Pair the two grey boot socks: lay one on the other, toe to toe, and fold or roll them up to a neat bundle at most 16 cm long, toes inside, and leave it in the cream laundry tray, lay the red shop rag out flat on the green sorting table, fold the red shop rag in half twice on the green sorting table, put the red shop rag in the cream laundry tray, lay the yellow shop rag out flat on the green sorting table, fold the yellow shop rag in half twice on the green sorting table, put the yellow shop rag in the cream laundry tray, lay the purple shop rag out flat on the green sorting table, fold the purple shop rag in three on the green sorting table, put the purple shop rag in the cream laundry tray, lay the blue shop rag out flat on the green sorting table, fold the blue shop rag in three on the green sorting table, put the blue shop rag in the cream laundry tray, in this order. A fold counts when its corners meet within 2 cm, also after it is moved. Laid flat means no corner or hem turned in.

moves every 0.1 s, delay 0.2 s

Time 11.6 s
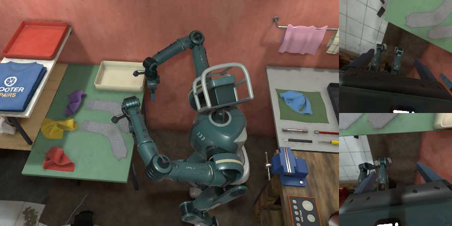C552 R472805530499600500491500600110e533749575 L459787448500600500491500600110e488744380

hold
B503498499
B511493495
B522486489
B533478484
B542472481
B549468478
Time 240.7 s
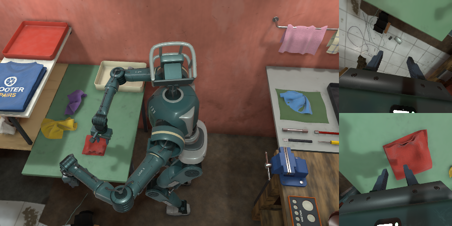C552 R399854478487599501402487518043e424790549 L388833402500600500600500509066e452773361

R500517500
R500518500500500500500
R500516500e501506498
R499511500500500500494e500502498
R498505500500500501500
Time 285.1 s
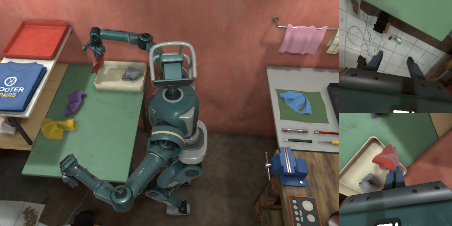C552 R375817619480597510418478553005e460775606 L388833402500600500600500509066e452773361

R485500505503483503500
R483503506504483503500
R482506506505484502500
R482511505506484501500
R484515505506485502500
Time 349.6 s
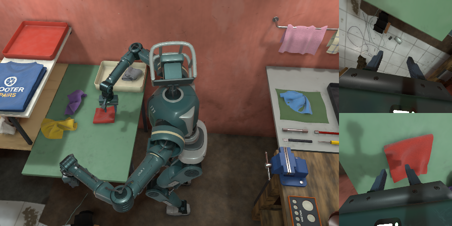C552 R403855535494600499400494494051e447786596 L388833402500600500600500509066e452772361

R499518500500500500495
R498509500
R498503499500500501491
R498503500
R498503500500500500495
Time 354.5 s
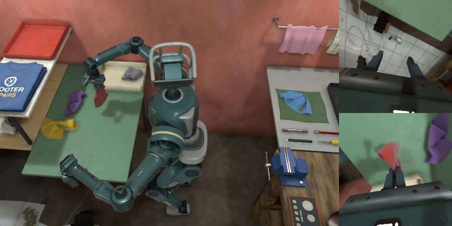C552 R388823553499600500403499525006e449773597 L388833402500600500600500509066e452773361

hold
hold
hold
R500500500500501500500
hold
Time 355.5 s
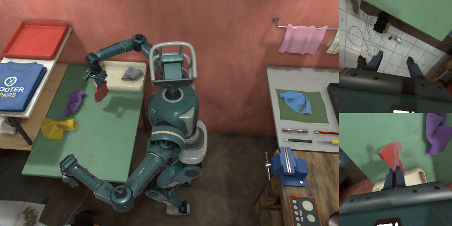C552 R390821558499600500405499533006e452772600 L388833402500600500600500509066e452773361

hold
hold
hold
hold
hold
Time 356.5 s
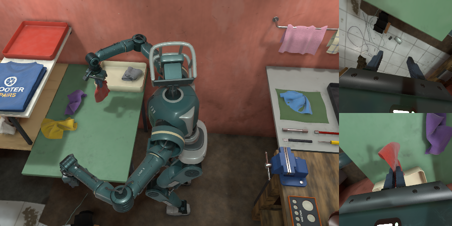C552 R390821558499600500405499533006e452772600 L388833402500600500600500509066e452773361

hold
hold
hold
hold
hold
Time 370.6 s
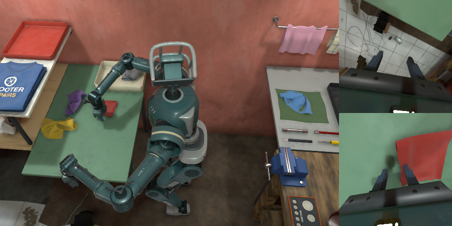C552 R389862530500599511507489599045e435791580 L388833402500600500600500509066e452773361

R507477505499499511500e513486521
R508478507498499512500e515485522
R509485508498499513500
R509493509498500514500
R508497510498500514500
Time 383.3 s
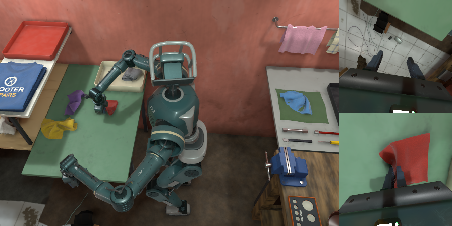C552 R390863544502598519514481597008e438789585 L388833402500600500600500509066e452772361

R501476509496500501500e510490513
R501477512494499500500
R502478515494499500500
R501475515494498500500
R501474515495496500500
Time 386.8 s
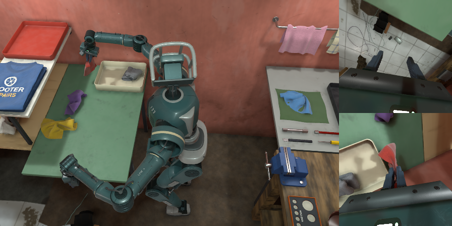C552 R363820617472595510406470516008e453774601 L388833402500600500600500509066e452773361

R498517510502495501500
R500520506
R501522504
R500514502
hold
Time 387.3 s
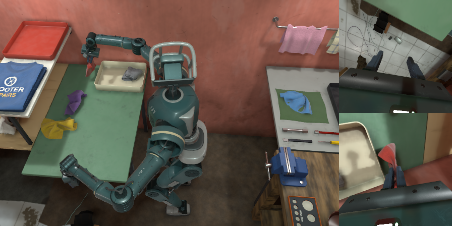C552 R361829623469595511405469504008e451778600 L388833402500600500600500509066e452773361

hold
hold
hold
R501500500
R508501499500499501500
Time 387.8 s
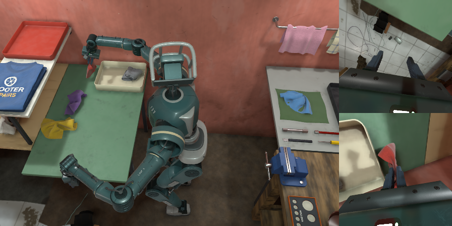C552 R361832624469595511405469504008e451780600 L388833402500600500600500509066e452773361

R515502499
R518503499500500502500
R517504499
R516505499500500501500
R515505499500499501500
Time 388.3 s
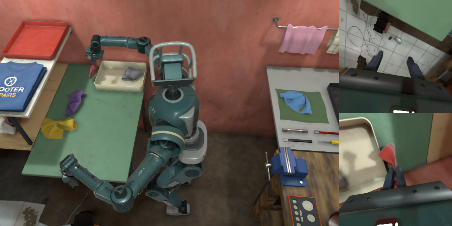C552 R367832623467594511406467504008e458781605 L388833402500600500600500509066e452773361

R515506499500499502500e519499510
R514508499
R514511500499500501500
R513514500
R512513499500500501500
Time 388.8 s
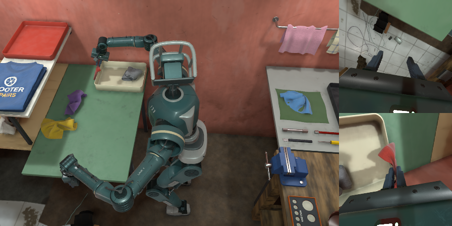C552 R375836623465593511407464503008e468781611 L389833402500600500600500509066e452772361

R512513499500500501500
R512513499500500501500
R511513499
R511513499
R511513499500500499500
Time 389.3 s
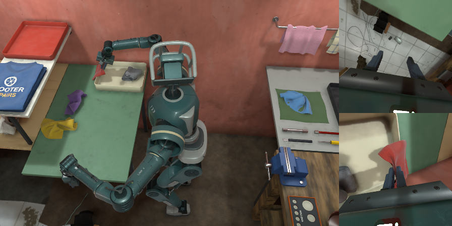C552 R381843623463592511407463503008e475783614 L388833402500600500600500509066e452772361

R511514500500500498500
R510514499
R510514499500500498500
R511514499
R512513499499500497500
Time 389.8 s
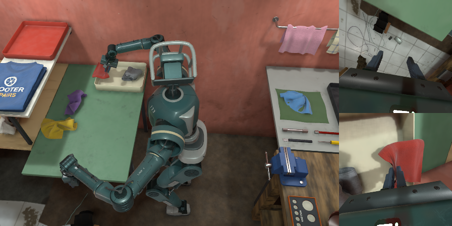C552 R387850622465593511407464503008e479784615 L388833402500600500600500509066e452772361

R512512499499500495500
R512512499500500495500
R513511499500500495500
R514510499499501494500
R514508499499501494500
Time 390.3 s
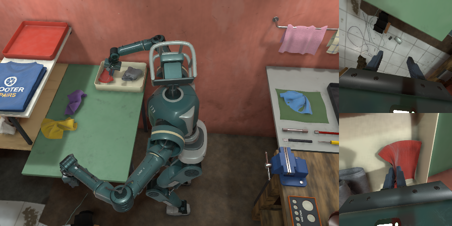C552 R393857622472595511404471504008e481785615 L388833402500600500600500509066e452772361

R515507499500500494500
R515506499500500494500
R510504499
R504501500500500498500
R501500500500500499500
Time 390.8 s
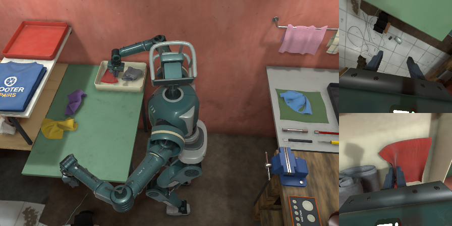C552 R401861621482598510402481505008e482786616 L388833402500600500600500509066e452772361

hold
hold
R500502501
R500503501
R500503501
R500502501500500500504
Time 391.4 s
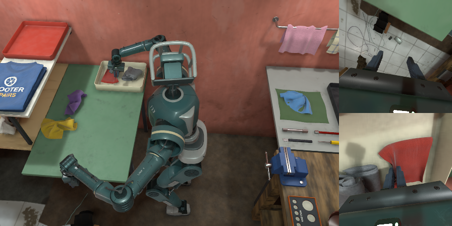C552 R401861621483598510402482505008e482786616 L388833402500600500600500509066e452772361

R501501501
R502500500500500500505
R503500500
R503500500500500500506
R503499500
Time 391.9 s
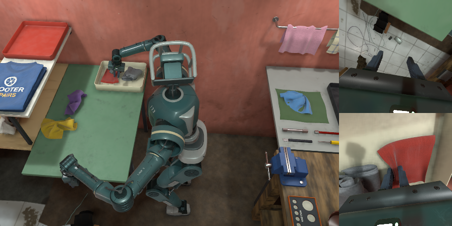C552 R402862622483598510402482505017e483786616 L388833402500600500600500509066e452772361

R503499499500500500506
R503499499
R504499499
R505497500500500499500
R505494500500500498500
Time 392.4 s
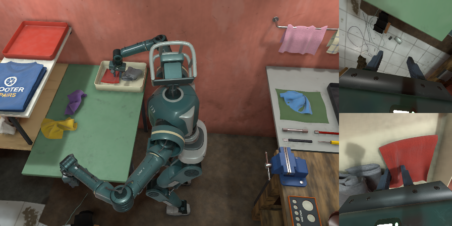C552 R403862622483598510402482505029e484785616 L388833402500600500600500509066e452772361

R505490500500500498500
R504487499500500498500
R502482499499501497500
R500477499499501496503
R500474499500500496500
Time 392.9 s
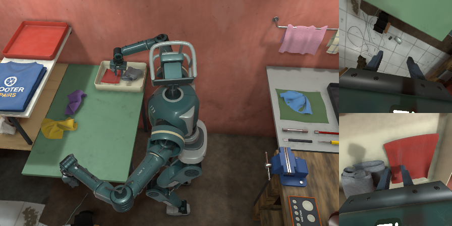C552 R406858621485598510401485505029e486784617 L388833402500600500600500509066e452772361

R499474498500500496506
R494476499500500496500
R487481499500500495504e478494495 Le501500500
R478485500500501494500
R473487501500501494500
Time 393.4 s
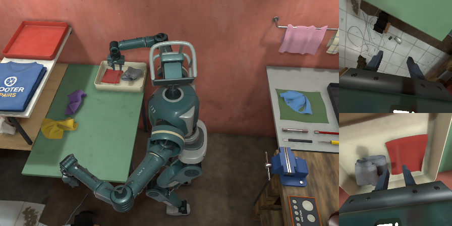C552 R405845621492599509401492506036e484782616 L389833402500600500600500509066e452772361

R482493500
R494498500500500499500
R500500501
hold
hold
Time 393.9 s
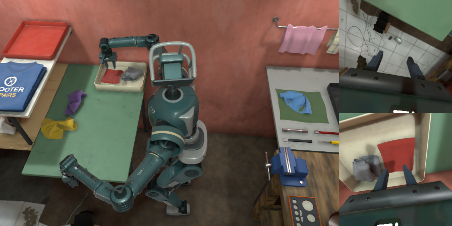C552 R396840620500600509400499507040e471781612 L388833402500600500600500509066e452772361

B501500500
B504500500
B507500500
B508500501
B509500501
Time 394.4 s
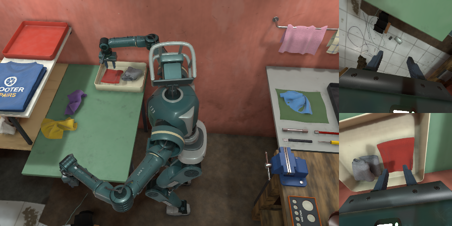C552 R395840621500600509400499507040e470781612 L388832402499600500600500509066e451772361

B508500501
B506500500
B503500500
hold
hold
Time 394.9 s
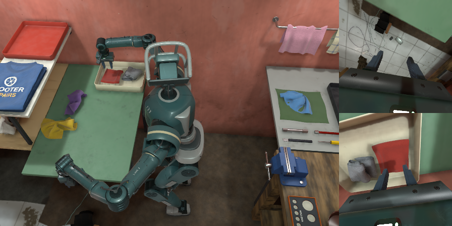C552 R391840621500600509400499507040e466781612 L384833402500600500600500509066e447772361

hold
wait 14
R491494485499506500496
R481487469498513501491
R477485461498515501500
R479487462498515501495
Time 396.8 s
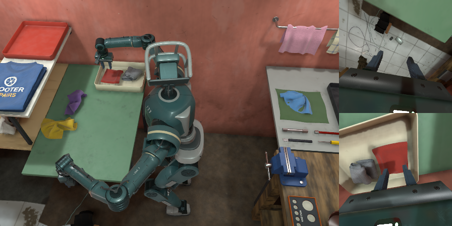C552 R389838617500600508401499512034e464781612 L384832402500600500600500509066e447772361

R480490462498516501500
R481492462498516501500
R482496461498516501500e479496486
R483499460498516501496
R484501459499516501500
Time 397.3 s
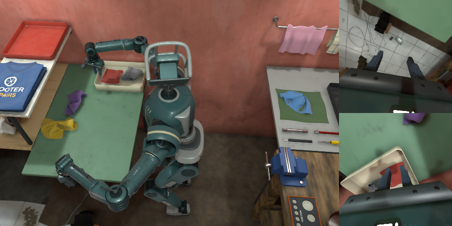C552 R378832596500600504409498540026e453779605 L384833402500600500600500509066e447772361

R484502458499516501500
R485502458499517501500
R486502458499517501497
R486502458499517502500e481500481
R486502459499517502500e482499480
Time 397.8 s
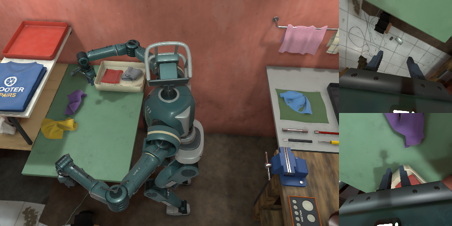C552 R369833574499600502425498566019e442779597 L384833402500600500600500509066e447772361

R487503460499517501500e482500478
R488503461499516501496e483502478
R488503462499516502500e483501477
R489503464499517502500e485502478
R489505466499517501500e485502476
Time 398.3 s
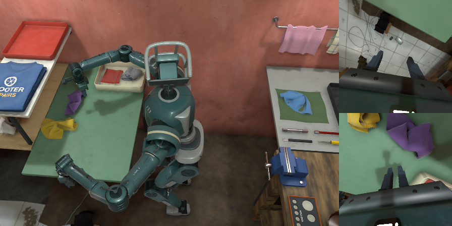C552 R363834552497600501448498586015e432780585 L384833402500600500600500509066e447772361

R489506467499516500497e486502474
R489508468499516500500
R490509469499517500500
R490510470500517501500
R491511471500517501500
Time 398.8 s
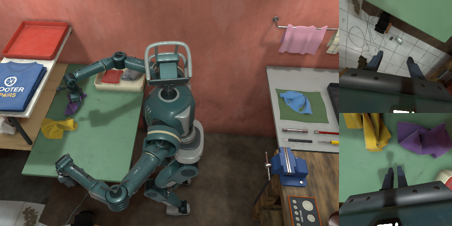C552 R357838534497600500477499597012e425781571 L384833402500600500600500509066e447772361

R492512473499517500500
R492511475499515500503
R495507484500509501500
R498503494500503501497
hold
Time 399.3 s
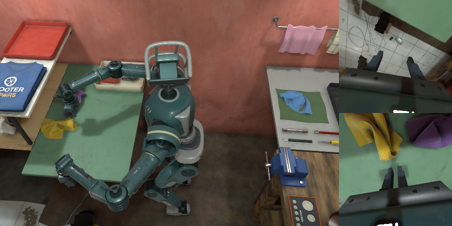C552 R353843519497600500506500600015e420784556 L384833402500600500600500509066e447772361

hold
hold
hold
R501515498500500499500
R501530496500500498500
R501534496500500497500
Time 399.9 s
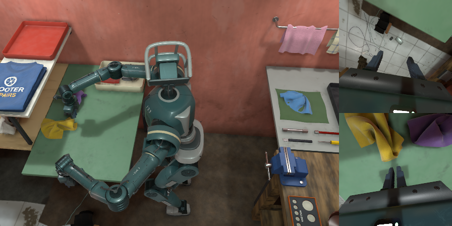C552 R352844519496600500507500600008e420785555 L384833402500600500600500509066e447772361

R499528497
R496522499500500499500
R493517500
R491513500
R491510500
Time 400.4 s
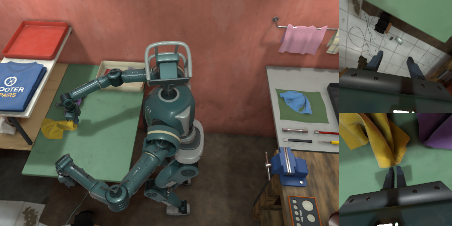C552 R352859518500600500508500600008e420793548 L384833402500600500600500509066e447772361

R495509500
R498508500
R499506500
R500504499
R500502500
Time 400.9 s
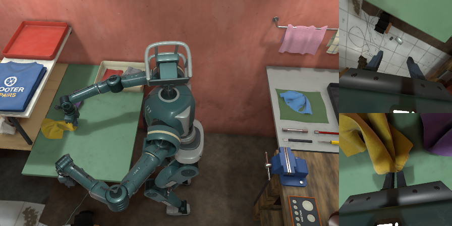C552 R349865518500600500507500600008e420795539 L384833402500600500600500509066e447772361

hold
hold
R509502500
R519502499e502498544
R526502500
R530502499
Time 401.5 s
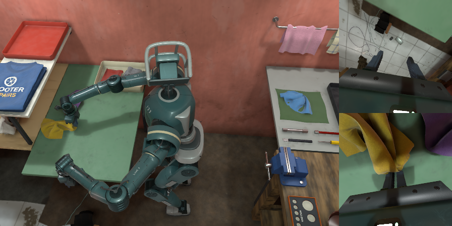C552 R350865517500600500507500600008e420796541 L384833402500600500600500509066e447772361

R531502499
R530502499
R530502499
R531502500
R531502500
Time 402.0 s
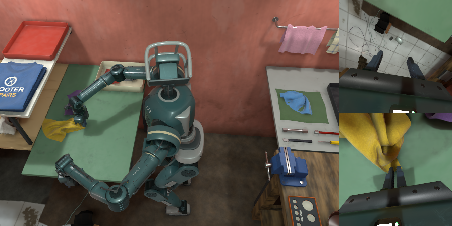C552 R364865517499600500507500600008e423795561 L384833402500600500600500509066e447772361

R530502500e507498518
R529502500e507497517
R530502500e507497516
R530502501
R530502502
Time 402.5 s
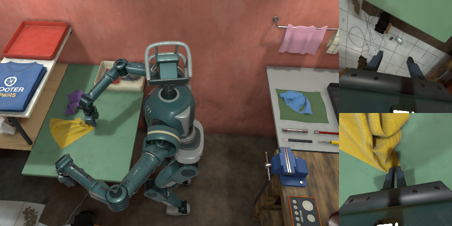C552 R379865516499600500507500600008e426794572 L384833402500600500600500509066e447772361

R530502503
R530502504
R530502504
R530502505
R530503505
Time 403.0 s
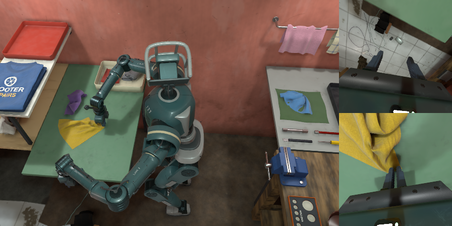C552 R394865517499600500507500600008e431794581 L384833402500600500600500509066e447772361

R530502505
R523502504
hold
R503502501
hold
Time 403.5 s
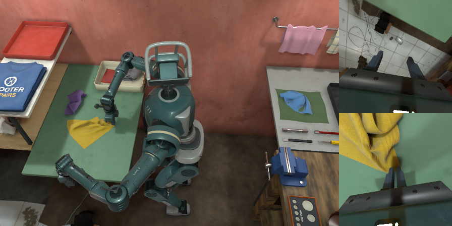C552 R408865519499600500507500600008e435795587 L384833402500600500600500509066e447772361

L500500500500500500491
L499502511500501500500
L498505528500502500484
L496508541500502500500
L496509543500502500491
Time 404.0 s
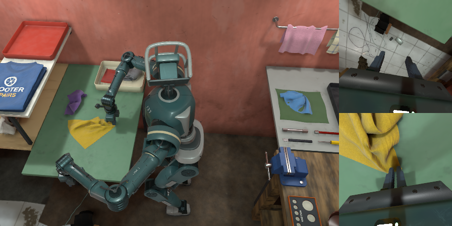C552 R409865519499600500507500600008e436795588 L383833405500600500600500509052e446772362

L496510542500502500500
L496510542500503500491e475499524
L495511542500503500500e476499525
L495511542500502500493e476500528
L495512542500502500500e478502528
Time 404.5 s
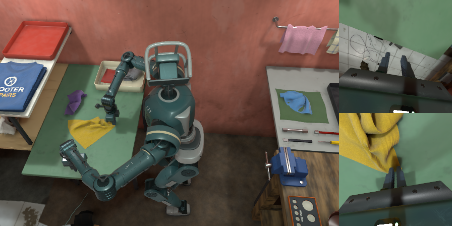C552 R409865519500600500507500600008e436795588 L381838428500600500600500504030e433772372

L495512542500503500497e478504531
L493513545501503500500e478504535
L492514548501503500497
L492515551500503500500
L492516551500502501497
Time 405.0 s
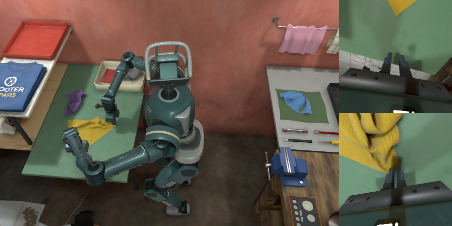C552 R409865519500600500507500600008e436795588 L378845451500600500600500499017e421773388

L492516547500502501500
L493516540500503500500
L495515530500503500500
L497515518501503500500
L498514508e499504509
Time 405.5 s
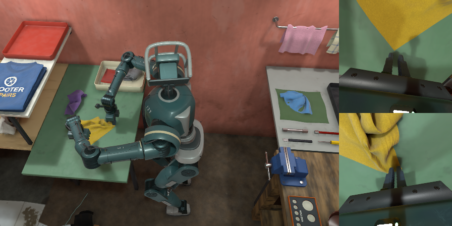C552 R409865520500600500507500600008e435795588 L373853475501600499600499494014e412779411

L499514503500501501497e500505504
L499513501500500501500e500507502
Re500499500 L500514500e499507500
L500513499
L500513499
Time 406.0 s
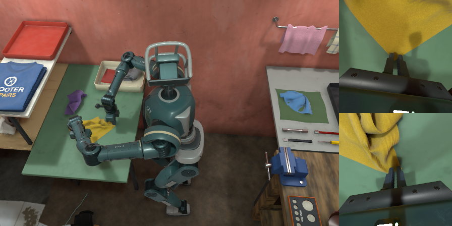C552 R409865519500600500507500600008e436795588 L373861479500600500600500492011e411784417

L500509500
hold
hold
R505502501500496499500 L510502495500496500500
R510502501500493499500 L520502490500492500500
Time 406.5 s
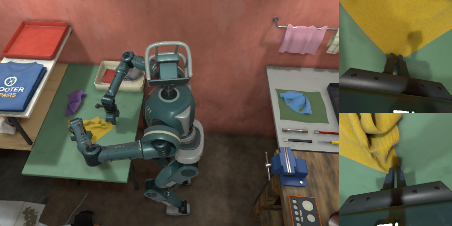C552 R409865519499600500507500600008e435794587 L373865478500600500600501492011e411786418

R513502500500491500500 L525502487500490499500
R512502500500490500500 L525502488500490499500
R511502501500490499500 L525502489499491500500e503495484
R511502501500491499500 L526502489499491500500e503492485
R512502501501491500500 L526502489500491499500
